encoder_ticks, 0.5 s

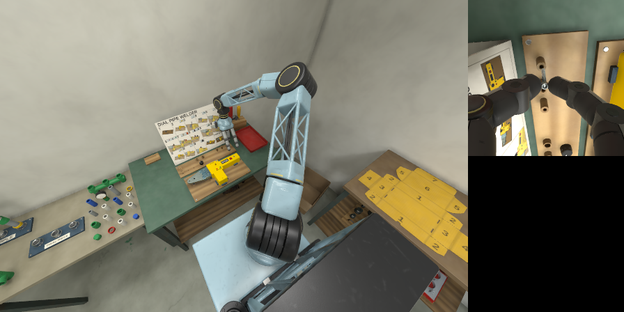R joints 49 61 52 92 -53 62 -156, 734 -198 82, -10 1 -99, -99 7 10, 6, tips 0 -17 175, 30 116 163, 0 12 178, -30 116 164. Torso joints 538. Base. Camera 6 164 875, 55 -32 -77, -51 -86 0
2607,2737,2643,3094,1450,2752,276,6,0,-17,175,30,116,163,0,12,178,-30,116,164,538,0,0,2048

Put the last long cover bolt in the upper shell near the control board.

2661,2649,2684,3262,1455,2694,353,3,0,-16,175,30,116,164,0,10,176,-30,116,164,539,0,0,2048
